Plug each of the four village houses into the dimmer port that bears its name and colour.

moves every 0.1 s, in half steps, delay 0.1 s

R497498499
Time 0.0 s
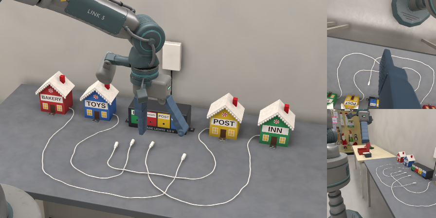C531 R492685532500600500407500536090e412579501

B505498500
B516494500
B531488500
B543483500
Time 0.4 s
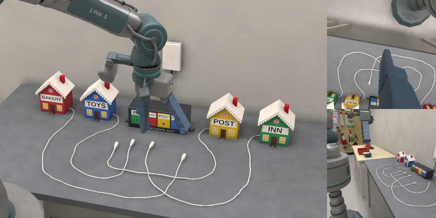C531 R494685535501600500407500536090e414579504

B550480499
B551480499
B545482500
B534486500
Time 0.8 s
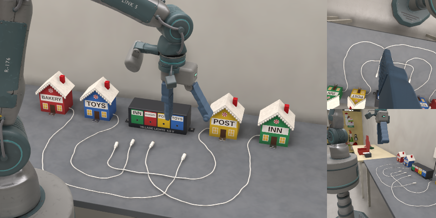C531 R510685552500600500407500536090e428579519

B518493500
hold
hold
hold
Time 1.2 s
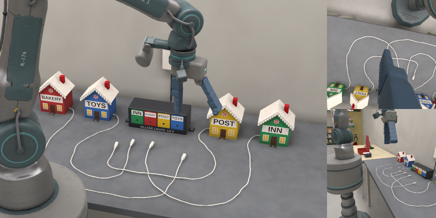C531 R514685557500600500407500536090e434579526

hold
hold
hold
hold
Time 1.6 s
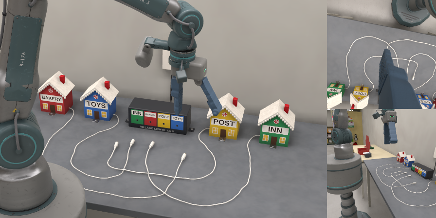C531 R515685557500600500407500536090e435579526

E503502
R497498499 E521515
E550536
E577555
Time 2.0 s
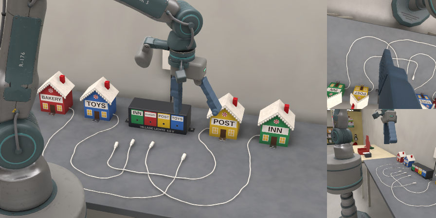C531 R515685557500600500407500536090e434579526

E588563
E575554
hold
hold
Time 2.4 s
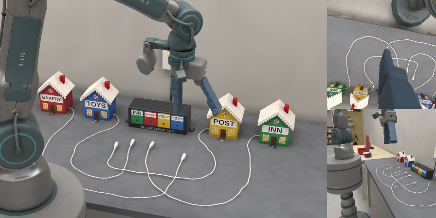C531 R515685557500600500407500536090e435579526

hold
hold
hold
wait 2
R492510518506498498460
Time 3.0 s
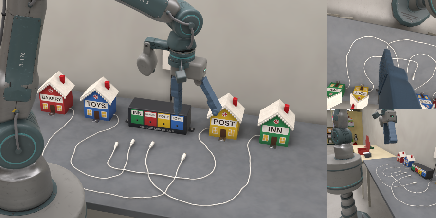C531 R515685557500600500407500536090e435579526

R486526537511498494460
R477542560518496491460
R472550574524496489500
R470556583527494486460
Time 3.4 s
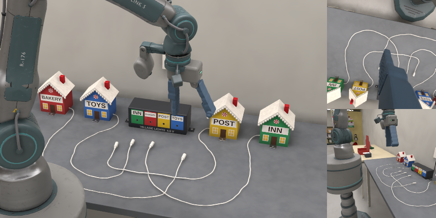C531 R512692566504600509406501534058e434579527

R470558586527494486464
R470560590529494486500
R471560589528494489500
R470560584523494493500
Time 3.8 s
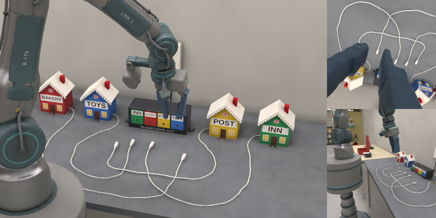C531 R507703583512596525405504531014e436580530

R469558583515494500500
R466560582503494510500
R464560582495492520500
R462562583490492525500
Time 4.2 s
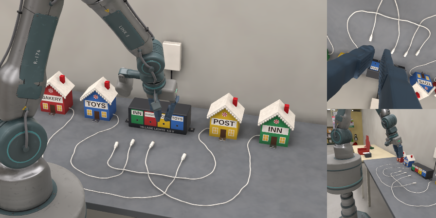C531 R501716600511593534404501527014e444584541

R462562581488492526500
R463562579489492526500
R462562578489492526500
R463562578488492524500
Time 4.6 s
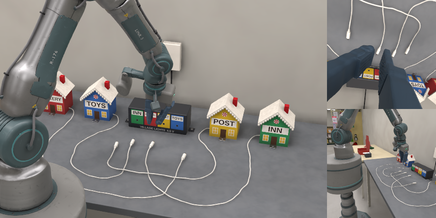C531 R493731619489596525404483522014e458598562

R461564577487492525500
R459566573487492525500
R460568568489492526500
R459570558490492524500
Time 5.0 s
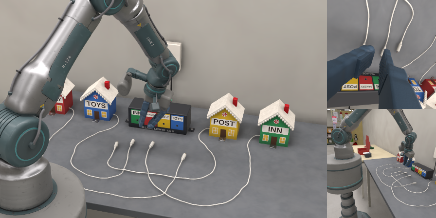C531 R487744634473595515406470519014e463611576

R462568547492494521500
R468556528
R478540510499500504500
R485518500
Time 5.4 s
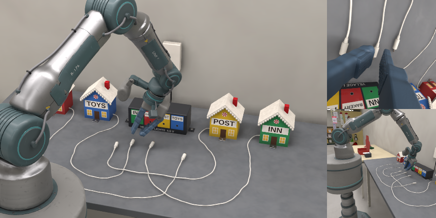C531 R479759644459591507411458517014e467629589

hold
hold
hold
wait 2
R498496499
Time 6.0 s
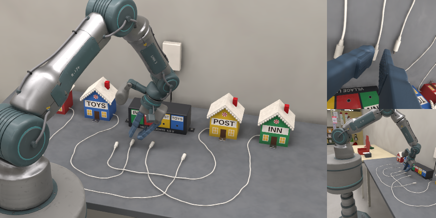C531 R478761644459591508411458518014e467630590

hold
R495496497
hold
R498496499
hold
R498504501
R495518504500502500500
